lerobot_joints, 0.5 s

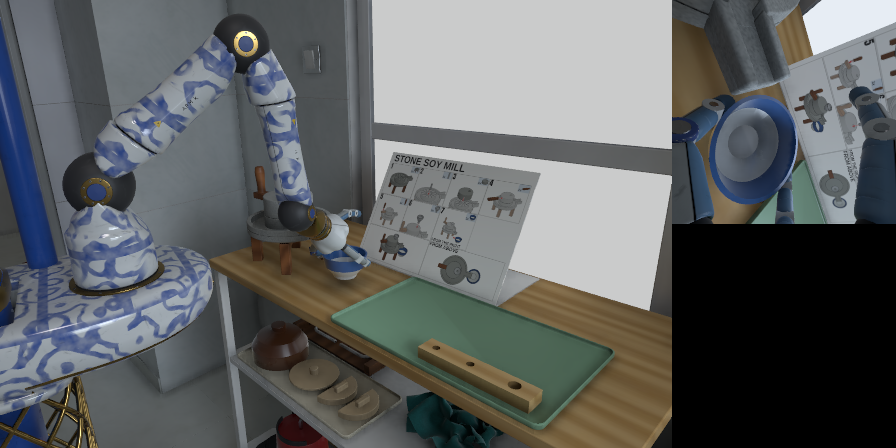R joints 11 44 2 128 -44 -49 66, 570 59 88, 70 44 -57, 70 -59 40, 124, tips 0 -65 146, 71 41 146, -54 33 147. Torso joints 551. Base. Camera 20 -918 521, 45 84 -32, 87 -48 -4
{"j1.pos": 10.7, "j2.pos": 44.1, "j3.pos": 2.2, "j4.pos": 128.4, "j5.pos": -44.4, "j6.pos": -48.7, "j7.pos": 66.0, "grip.pos": 87, "thumb_x.pos": 0.0, "thumb_y.pos": -65.2, "thumb_z.pos": 146.4, "index_x.pos": 70.9, "index_y.pos": 41.2, "index_z.pos": 146.4, "middle_x.pos": -53.5, "middle_y.pos": 33.0, "middle_z.pos": 146.6, "t1.pos": 551.1, "forward.pos": 0.0, "left.pos": 0.0, "turn_left.pos": 0.0}

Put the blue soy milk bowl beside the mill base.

{"j1.pos": 7.5, "j2.pos": 45.4, "j3.pos": 3.5, "j4.pos": 129.5, "j5.pos": -39.8, "j6.pos": -49.7, "j7.pos": 62.6, "grip.pos": 77, "thumb_x.pos": 0.0, "thumb_y.pos": -51.6, "thumb_z.pos": 147.2, "index_x.pos": 71.0, "index_y.pos": 40.6, "index_z.pos": 146.1, "middle_x.pos": -40.3, "middle_y.pos": 16.3, "middle_z.pos": 146.8, "t1.pos": 551.1, "forward.pos": 0.0, "left.pos": 0.0, "turn_left.pos": 0.0}
